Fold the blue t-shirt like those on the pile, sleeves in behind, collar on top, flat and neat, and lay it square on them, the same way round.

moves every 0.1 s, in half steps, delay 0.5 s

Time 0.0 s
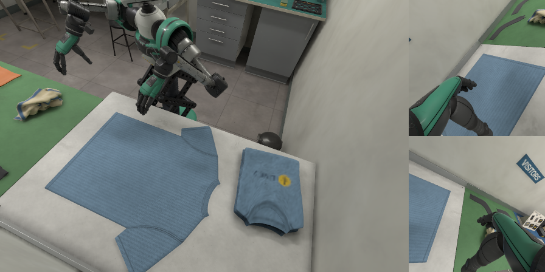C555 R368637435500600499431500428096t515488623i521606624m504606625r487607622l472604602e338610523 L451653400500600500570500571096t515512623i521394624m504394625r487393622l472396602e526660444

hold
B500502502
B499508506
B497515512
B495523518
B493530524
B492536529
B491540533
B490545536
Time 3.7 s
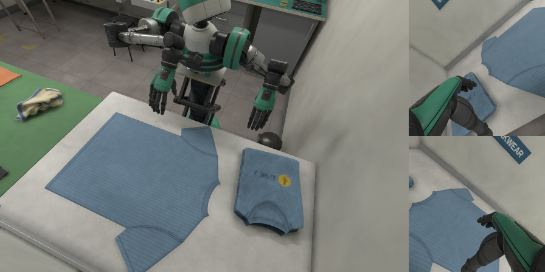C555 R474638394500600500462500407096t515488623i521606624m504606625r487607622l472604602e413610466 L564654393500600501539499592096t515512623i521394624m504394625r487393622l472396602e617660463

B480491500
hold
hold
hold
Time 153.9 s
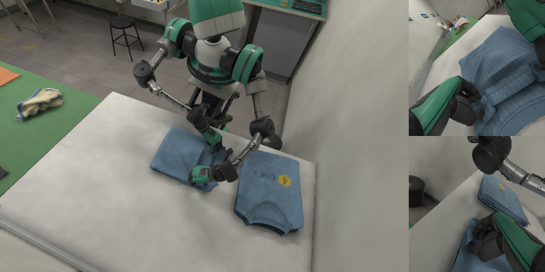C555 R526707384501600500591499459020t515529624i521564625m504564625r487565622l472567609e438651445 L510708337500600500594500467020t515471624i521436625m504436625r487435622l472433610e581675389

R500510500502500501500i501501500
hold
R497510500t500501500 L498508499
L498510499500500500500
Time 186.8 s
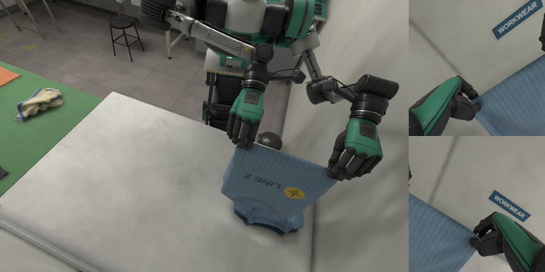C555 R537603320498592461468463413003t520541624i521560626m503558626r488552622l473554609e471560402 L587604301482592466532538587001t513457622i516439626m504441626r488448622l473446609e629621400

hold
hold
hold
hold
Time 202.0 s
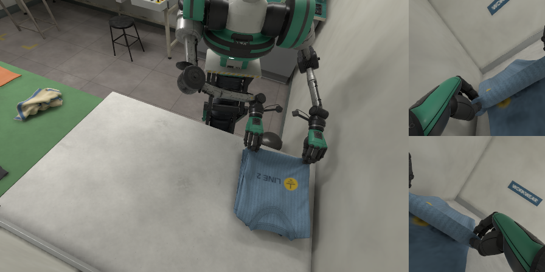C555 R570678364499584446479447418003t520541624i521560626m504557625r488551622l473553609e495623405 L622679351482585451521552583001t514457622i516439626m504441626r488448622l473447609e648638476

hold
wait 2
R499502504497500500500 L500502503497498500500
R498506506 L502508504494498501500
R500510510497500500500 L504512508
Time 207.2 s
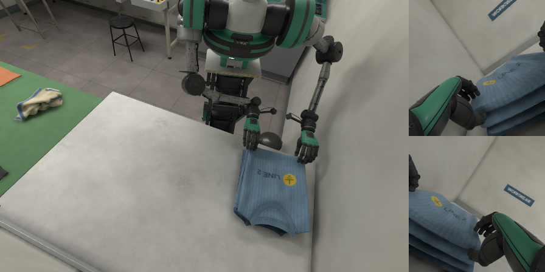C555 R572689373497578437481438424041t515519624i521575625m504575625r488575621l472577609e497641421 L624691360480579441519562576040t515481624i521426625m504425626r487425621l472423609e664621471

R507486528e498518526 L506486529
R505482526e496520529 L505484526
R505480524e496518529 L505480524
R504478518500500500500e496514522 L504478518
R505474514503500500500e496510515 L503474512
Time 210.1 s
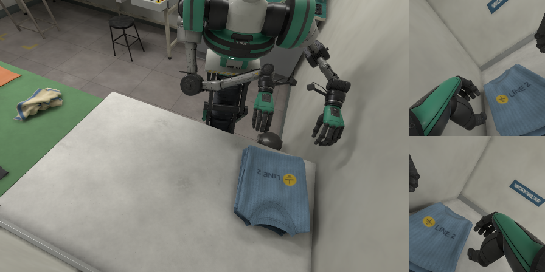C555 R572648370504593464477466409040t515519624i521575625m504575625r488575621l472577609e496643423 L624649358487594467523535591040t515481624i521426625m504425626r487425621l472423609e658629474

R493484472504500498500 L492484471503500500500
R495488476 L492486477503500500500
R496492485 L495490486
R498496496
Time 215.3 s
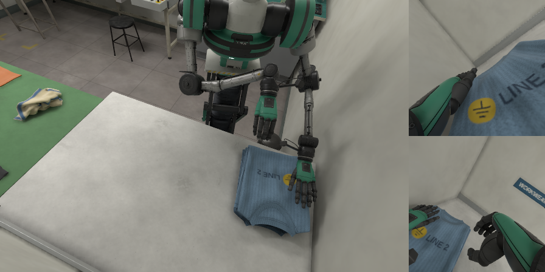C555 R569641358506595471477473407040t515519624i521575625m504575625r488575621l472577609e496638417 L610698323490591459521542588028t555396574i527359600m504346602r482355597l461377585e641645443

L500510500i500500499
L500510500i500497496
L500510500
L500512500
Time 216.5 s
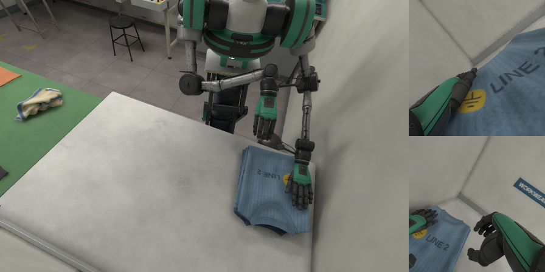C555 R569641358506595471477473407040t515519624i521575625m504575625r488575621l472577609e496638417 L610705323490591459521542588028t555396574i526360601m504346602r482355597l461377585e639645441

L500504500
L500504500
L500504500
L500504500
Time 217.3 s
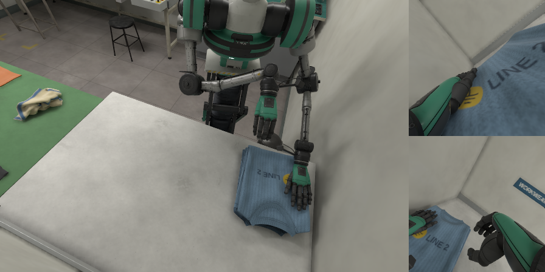C555 R569641358506595471477473407040t515519624i521575625m504575625r488575621l472577609e496638417 L610707323490591459521542588028t555396574i526360601m504346602r482355597l461377585e639645441

L500504500
L500504500
L500504500
L500504500
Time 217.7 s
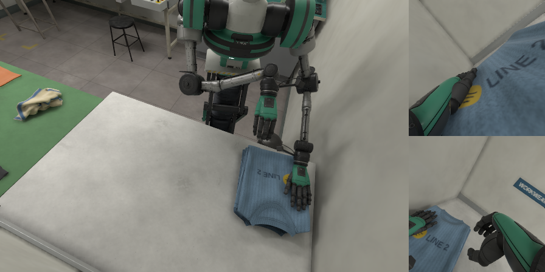C555 R569641358506595471477473407040t515519624i521575625m504575625r488575621l472577609e496638417 L610708323490591459521542588028t555396574i526359601m504346602r483355597l461377585e639645440

L500504500
L499504502i500501500
L499504502i501497496
L500504500
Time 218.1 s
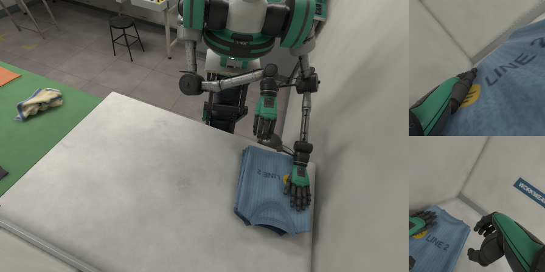C555 R569641358506595471477473407040t515519624i521575625m504575625r488575621l472577609e496638417 L610709323490591459521542588028t555396574i526359601m504346602r483355597l461377585e639645440

L498504499
L500506500
L500506500i500501500
Li500497496
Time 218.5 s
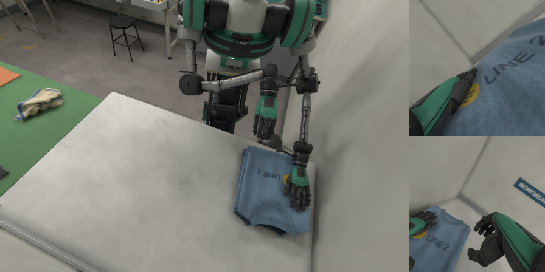C555 R569641358506595471477473407040t515519624i521575625m504575625r488575621l472577609e496638417 L610709323490590459521543588028t555396574i526361602m504346602r483355597l461377585e638645440

hold
Li500495494
Li500499498m500500499
Li500500499
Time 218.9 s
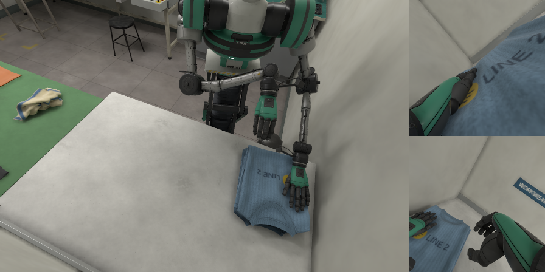C555 R569641358506595471477473407040t515519624i521575625m504575625r488575621l472577609e496638417 L610710323490590459521543588028t555396574i527359600m504346602r483355597l461377585e638645439

L500500500m500501500
L500496500i501496495
L500492500502502501500i501495493
L500486500i501495493m500500501r499500501
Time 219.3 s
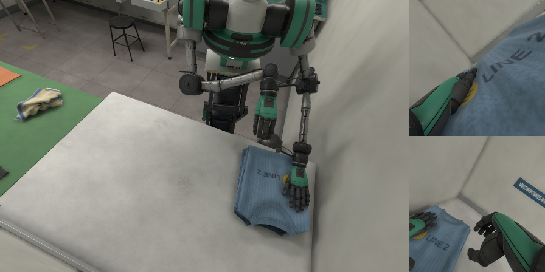C555 R569641358506595471477473407040t515519624i521575625m504575625r488575621l472577609e496638417 L610711323490590458521543588029t555396574i526358599m504346602r483355597l461377585e638645439

L500478500i500500499
L499472502
L500466500i500501500r501500500
L500462500i500496495
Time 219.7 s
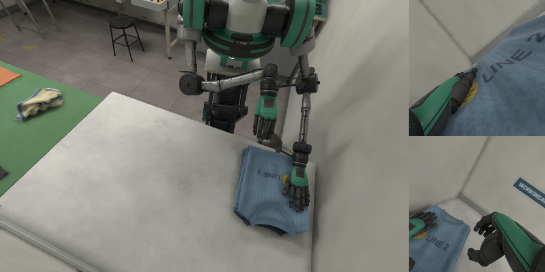C555 R569641358506595471477473407040t515519624i521575625m504575625r488575621l472577609e496638417 L610710323490590459521543588028t555396574i526359600m504347601r483355597l461377585e639645439

L501458498
L500460500r500499499
L502462501r500500499
L500458503501500498500i500501500r500500499
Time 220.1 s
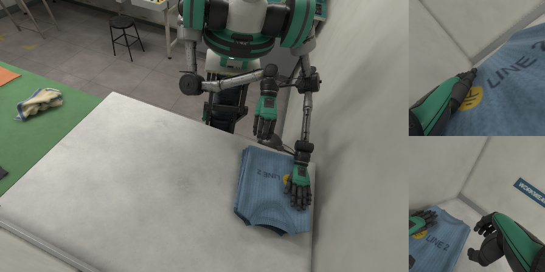C555 R569641358506595471477473407040t515519624i521575625m504575625r488575621l472577609e496638417 L610705323489591459522542588028t555396574i526361602m504346602r482355598l461377585e640644441

L500452503i501498497r499500500
L502448504i501497496
L504446505502500501500r500501501
L504442508
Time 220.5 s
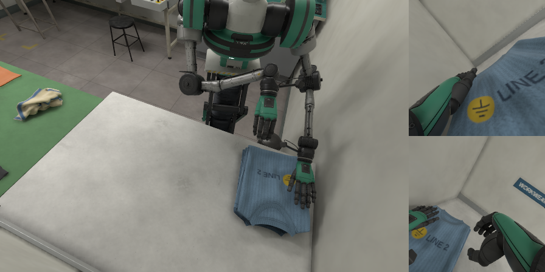C555 R569641358506595471477473407040t515519624i521575625m504575625r488575621l472577609e496638417 L610697323489591459522542588028t555396574i526359600m504346602r483354597l461377585e642644443

L503440510503500500500
L506440512503500500500i500497496e517488508
L506438515504500501500
L508438519504500501500
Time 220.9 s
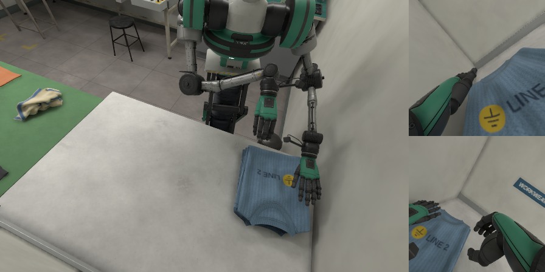C555 R569641358506595471477473407040t515519624i521575625m504575625r488575621l472577609e496638417 L611687324490591460522542588028t555396574i527360601m504346602r482354597l461377585e645642445

L510438523506502499500i500501500
L511440526506502499500i500497496
L512440527507502500500
L514444528507500500500
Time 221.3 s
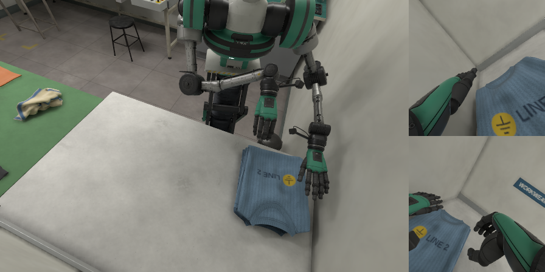C555 R569641358506595471477473407040t515519624i521575625m504575625r488575621l472577609e496638417 L612675326490592461522540589028t555396574i526359601m504346602r482355598l461377585e649639446

L516444529507500500500
L514450531508502503500
L514454531509502502500i500501500
L513458530507502500500i501497496
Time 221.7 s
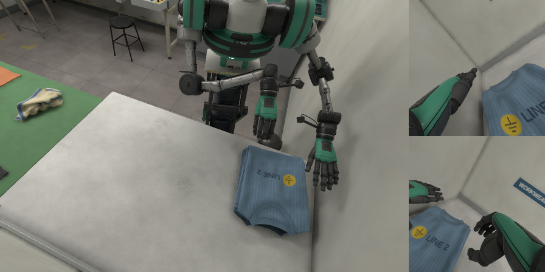C555 R569641358506595471477473407040t515519624i521575625m504575625r488575621l472577609e496638417 L614662331490593465523537590028t555396574i526361602m504346602r482355598l461377585e656633448

L511462528507500500500
L512468527507500500500
L510474523
L506484512i500501500
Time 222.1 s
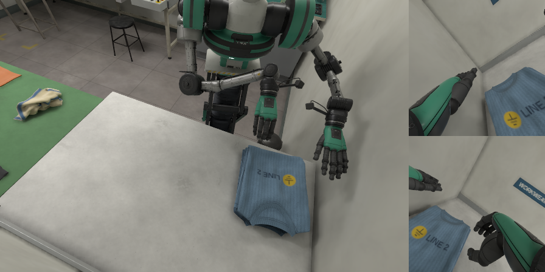C555 R569641358506595471477473407040t515519624i521575625m504575625r488575621l472577609e496638417 L617651338489595470523532592028t555396574i526359601m504346602r482355598l461377585e662626451

L502494504502500501500i500497496
Li500497496
hold
Li500497497
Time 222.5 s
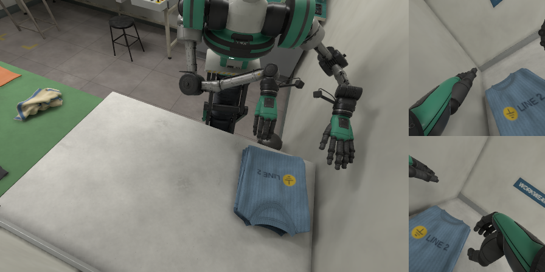C555 R569641358506595471477473407040t515519624i521575625m504575625r488575621l472577609e496638417 L620643343489596474523528593028t555396574i527359600m504346602r482355598l461377585e664622455

Lt511508504i499502502m500502502
Lt523533520i497513512m500512510r501505506l500501502
Lt514562538i496524519m500527519r503515514l503506508
Lt480585545i496525517m500538519r504524518l507512513
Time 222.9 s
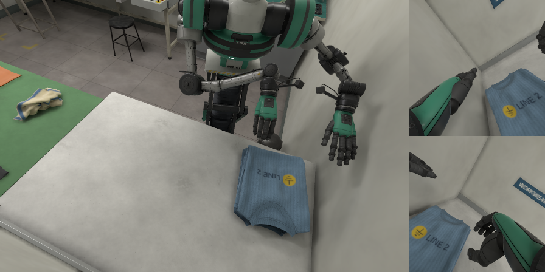C555 R569641358506595471477473407040t515519624i521575625m504575625r488575621l472577609e496638417 L620642345488596475523527593028t555396574i526360601m504346602r482355598l461377585e664622455

Lt441586530i498519511r504529517l509514513
Lt449557513i499513506m499517505r502517509l507509508
Lt466529499m499509501r501514505l504505504
Lt487510497l502504503
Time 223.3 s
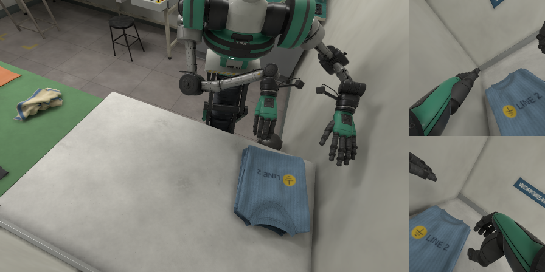C555 R569641358506595471477473407040t515519624i521575625m504575625r488575621l472577609e496638417 L620642345488596475523527593038t573414586i524368609m504354609r483358601l461378586e664622455

R500498500t500496500i500503500m500504500r500504500l500504500 Lr500505501
R499494502499500502500t500491500i500509500m500509500r500509500l500509500e499492492 L500494503
R500490503t500485500i500514500m500514500r500514500l500514499e495486486 L499490504
R499486504t500483500i500517500m500516500r500517500l500515497e495484484 L498486506498500499500
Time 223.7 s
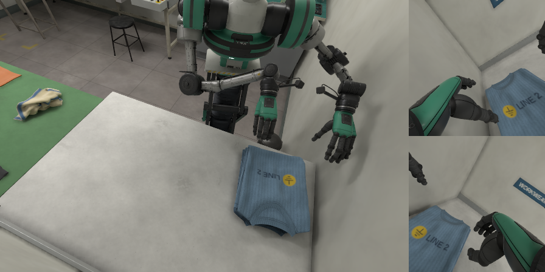C555 R569641358506595471477473407040t515519624i521575625m504575625r488575621l472577609e496638417 L620642345488596475523527593096t524506625i521393624m504389625r487387620l470392600e665622455

R499486504t500482500i500517500m500517500r500515500l500514495e496486485 L498486506
R498486503t501484499i500516499m500517500r500517500l500510495e498490489 L498484506
R499484504499500502500t501488499m500512500l500508496 L499482504
R499480504t500494499i500505499l500505497 L499480504
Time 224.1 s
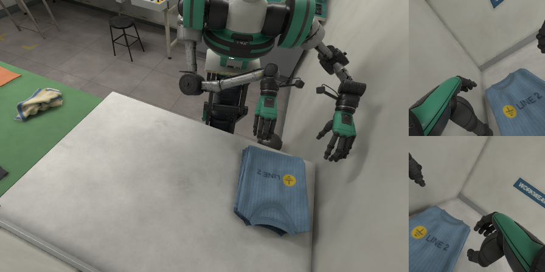C555 R569640358505595470477472407052t515514624i521581625m504581625r488581622l472584610e496637416 L620641345488596475523527593096t515512623i521395624m504393625r487393621l471395602e665622455

R498480506 L499482504497500500500
R498480506498500499500e500490493 L499480504
R500480507e498484486 L498480506
R499480504e498482483 L498480506
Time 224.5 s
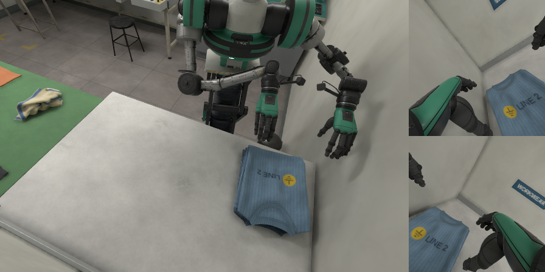C555 R568637359505595470477472407096t515492624i521603625m504602625r488603622l472600605e496634413 L620638346488596474523528593096t515512623i521395624m504393625r487393621l471395602e665622455

R498482503499500502500e498484486 L498482506
R499482504e500486490 L501482506499500502500
R501482506 L501482506
R501484506 L499484504
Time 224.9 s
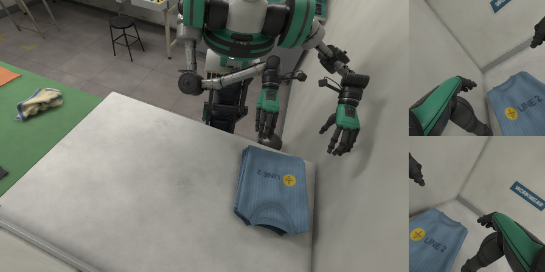C555 R568633360505595469477471407096t515488623i521606624m504606625r488606622l473602604e496632412 L620634347488596473523529593096t515512623i521395624m504393625r487393621l471395602e665621456

R499484504 L498484503498500499500
R498486503497500500500e499490492 L498486503
R498490503e496486489 L499490504
R499494502 L500494503
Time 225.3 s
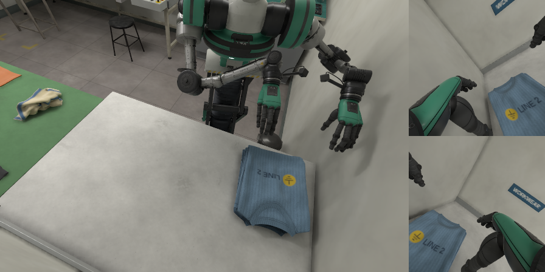C555 R568630361504595468477470407096t515488623i521606624m504606625r488606622l473602604e495629409 L620630348488595472523530593096t515512623i521395624m504393625r487393621l471395602e665621456

hold
hold
hold
hold
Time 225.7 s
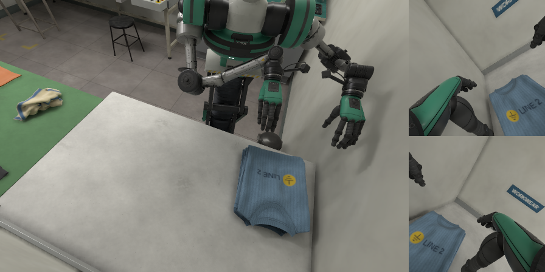C555 R568626362504594467477469408096t515488623i521606624m504606625r488606622l473602604e495628408 L620627349488595472523530592096t515512623i521395624m504393625r487393621l471395602e665621456

hold
R500502500
hold
hold
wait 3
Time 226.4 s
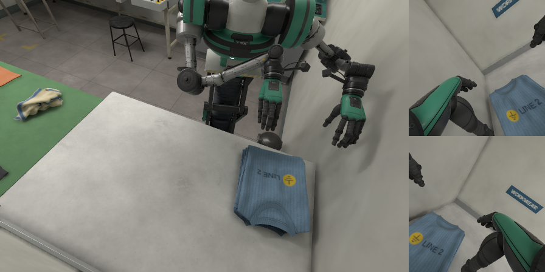C555 R568626362504594467477469408096t515488623i521606624m504606625r488606622l473602604e495627408 L620627349488595472523530592096t515512623i521395624m504393625r487393621l471395602e666620456

hold
hold
hold
hold
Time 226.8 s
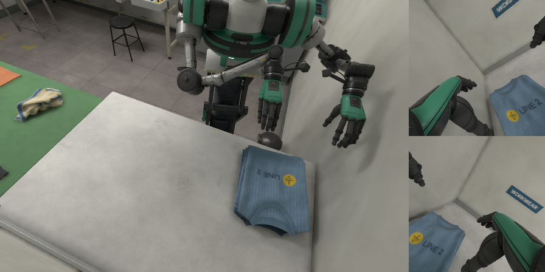C555 R568626362504594467477469408096t515488623i521606624m504606625r488606622l473602604e495627408 L620627349488595472523530592096t515512623i521395624m504393625r487393621l471395602e666620456

hold
hold
hold
hold
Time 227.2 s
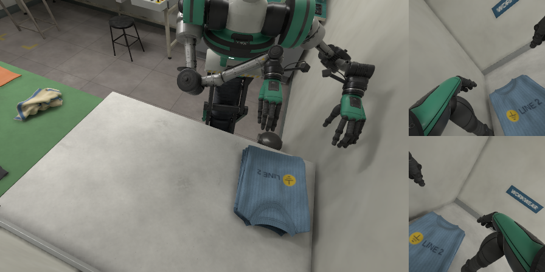C555 R568626362504594467477469408096t515488623i521606624m504606625r488606622l473602604e495627408 L620627349488595472523530592096t515512623i521395624m504393625r487393621l471395602e666620456

done
